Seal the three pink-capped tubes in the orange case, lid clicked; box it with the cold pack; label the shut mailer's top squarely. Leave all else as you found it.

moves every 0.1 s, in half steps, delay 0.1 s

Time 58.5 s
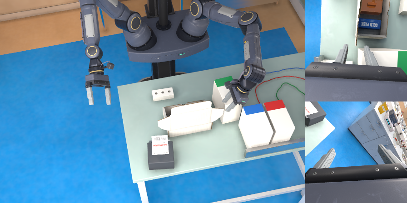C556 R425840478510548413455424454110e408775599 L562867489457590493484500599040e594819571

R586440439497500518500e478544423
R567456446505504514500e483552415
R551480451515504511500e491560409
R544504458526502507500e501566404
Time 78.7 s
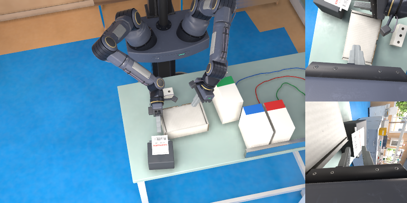C556 R484894471504540408501408460028e427817542 L525868492460591487468500595000e562791574

R498512472
hold
hold
hold
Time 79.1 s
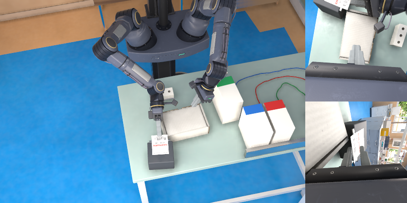C556 R484894467504542409501409458011e427818542 L525868492460591487468500595000e562792574

hold
hold
hold
R496494498
R496478498
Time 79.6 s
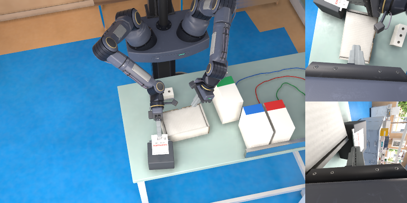C556 R484894467504542409501409458000e427818542 L525868492460591487468500595000e562792574

R496462496
R498452496
R500450498
R502448500e495474514
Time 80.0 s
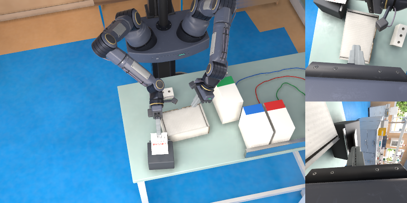C556 R484887466504540408501408460000e427814544 L525868492460591487468500595000e562791574

R511454513498500500500
R522466531498498500500
R543480554498494500500
R554496573500492500500
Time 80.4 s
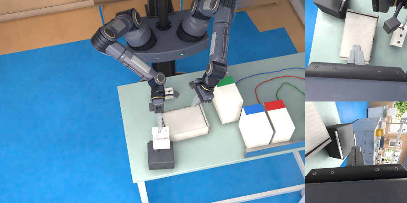C556 R487878470505539408502408461000e427808547 L525868492460591487468500595000e562791574

R562504582500490500500
R561506584500490500500
R562506580500492500500
R562508582500492500500
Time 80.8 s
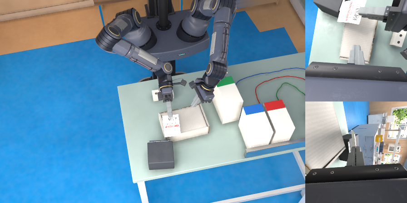C556 R500879486511539409504408461000e432806546 L525868492460591487468500595000e562791574

R562506582500490500500
R556506577500492500500
R535504548500496500500e529512490
R513500517
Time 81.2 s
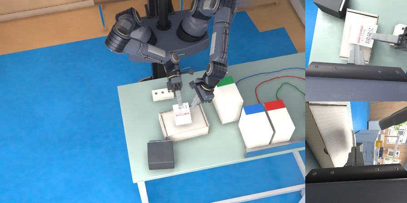C556 R512881502517539409507408462000e442807544 L525868492460591487468500595000e562791574

hold
hold
R499504482500494500500
R500510464500490502500
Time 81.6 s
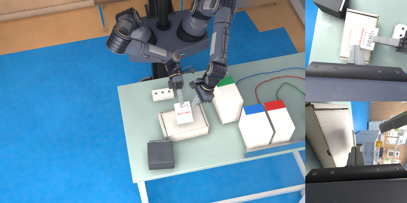C556 R513881503517539410507408461000e444808543 L525868492460591487468500595000e562791574

R498522468
R501532488500496500500
R500540504
R497542510
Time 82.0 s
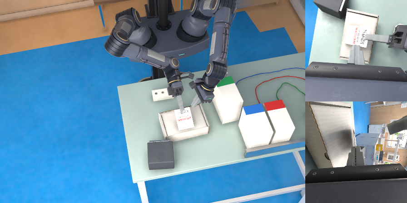C556 R513886497521539410509408462000e442811542 L525868492460591487468500595000e562791574

R497540514
R497532514500500500514
R497516510
R498500506
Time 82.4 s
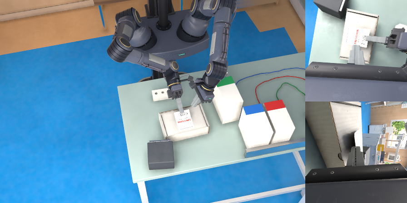C556 R512894499521539411509408462000e444818539 L525868492460591487468500595000e562791574

hold
hold
R500498502
hold
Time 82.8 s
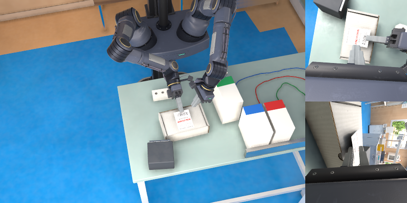C556 R512894500521539411509408462014e444818539 L525868492460591487468500595000e562791574

hold
hold
hold
R495496526
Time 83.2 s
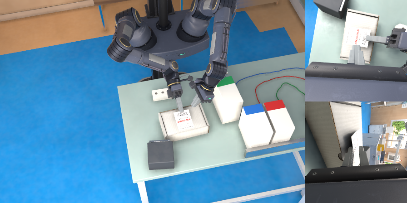C556 R512894500521539411509408462014e444817539 L525868492460591487468500595000e562791574

R489490549500500500516 L498504500
R487472557 L485536489500498500500
R487454549500500500540 L471570476500496500500
R484438537502500500540e474448527 L466588470500496500500
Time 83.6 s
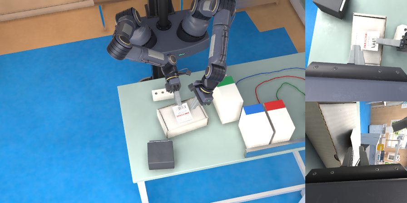C556 R510890509521539411509408462022e444815540 L523873490460591487467499594000e562793572

R474428527506500502530e456432540 L468586470498496500500
R459426510516500505500e428416562 L473582478498496500500
R448432495524500505500 L481570485
R439436487528502506500 L490556493
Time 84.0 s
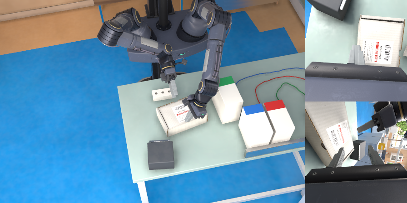C556 R503876512520547414511412455059e435801549 L517891484460591485465500594000e557804563

R437436484528500508500 L496530500
R437438484530500508500 L499498512
R439438485528500506500 L497476522
R464460492518500503500 L492478538
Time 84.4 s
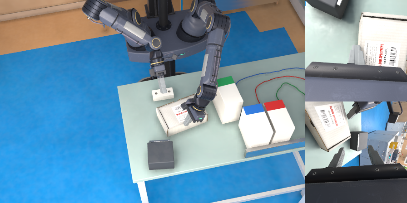C556 R490863509517565426515424437059e420783572 L516896485460591485464500593000e556807561

L489496547
L492516536
L497522518
L497502514
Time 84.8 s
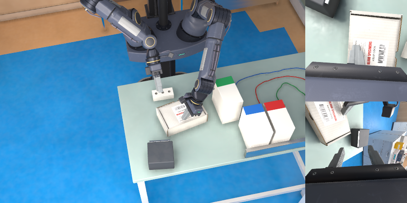C556 R487859508516569429516427433059e417779580 L514896492460591485464500593000e557801565

L497482522
L492480538e507474520
L489494549e509474521
L492514540e506490508
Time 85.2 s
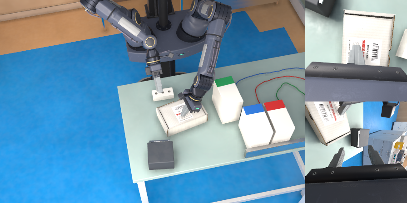C556 R487860508516569429516427433059e417779580 L512894498460591485464500593000e558798567

L497520520e502504496
L500486506e502494504
L504440504500500500540
L512410505500500500540
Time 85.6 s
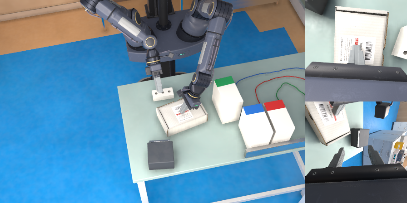C556 R487860508516569429516427433059e417779580 L512894501460591485464500593000e559796569

L524402509500500500540
L533398512500500500540
L541394514500500500540
L543394516502500500538
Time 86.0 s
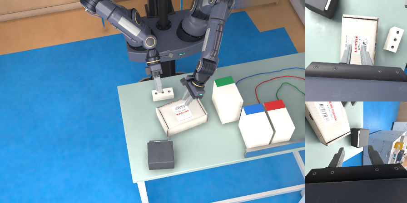C556 R487860508516569429516427433059e417779580 L517873503460591485464500593029e561786578

L539400514
L524438509
L508478504
hold
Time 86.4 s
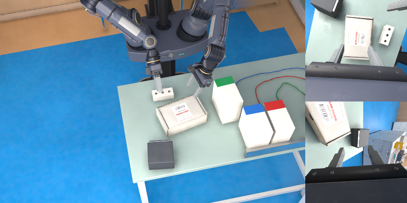C556 R487860508516569429516427433059e417779580 L524857505460591485464500593060e564780587

hold
L488526507498496500460
L473554513498492500460
L465566516500490500460
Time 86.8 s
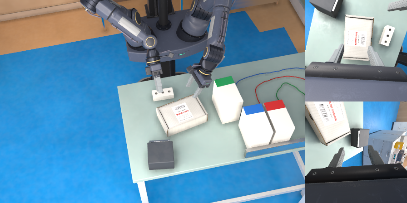C556 R487860508516569429516427433059e417779580 L522861506461591484462500593060e564780587

L467564516500490500500
L467566516500490500460
L469566516500488500464
L469564516500490500500
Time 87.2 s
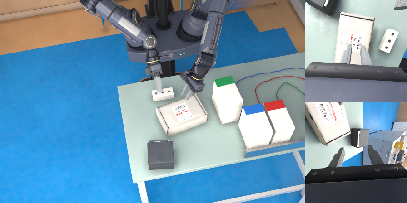C556 R487860508516569429516427433059e417779580 L515875508462591482456500590020e560781584

L473562515498492500500
L481562509498494500500e491524473
L492558506
L498554504
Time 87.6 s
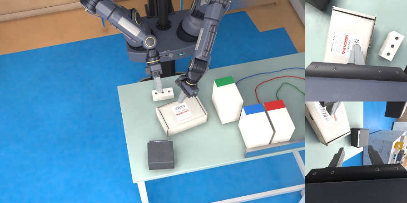C556 R487860508516569429516427433059e417779580 L510888510463591479451500587000e557785579

L500548504500500500500
L500536502
L500522502
L502492502
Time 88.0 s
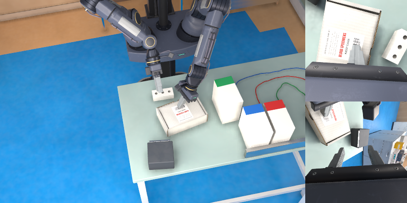C556 R487860508516569429516427433059e417779580 L510897510463591479451500587000e556790574

L504472498
L509468478
L516482461
L516502461
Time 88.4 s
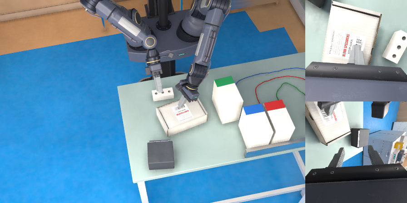C556 R487860508516569429516427433059e417779580 L511893508463591479451500587000e556789575

L512516473
L505524490
L502524498
L502498500
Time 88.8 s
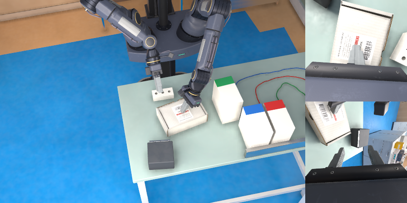C556 R487860508516569429516427433059e417779580 L513897502463591479451500587000e557793571

L502474496
L509470478
L516484463
L516502463
